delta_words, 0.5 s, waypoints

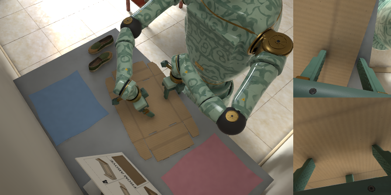R 14 908 523, 39 90 18, -43 0 90, 110. L 137 911 582, -5 100 -3, 90 6 44, 60. Base. Camera 926, 2 85 52, 100 -2 0

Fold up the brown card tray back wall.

R down 13 tipaway 0 open 1 L left 5 down 2 near 4 tipaway 0 B500500500
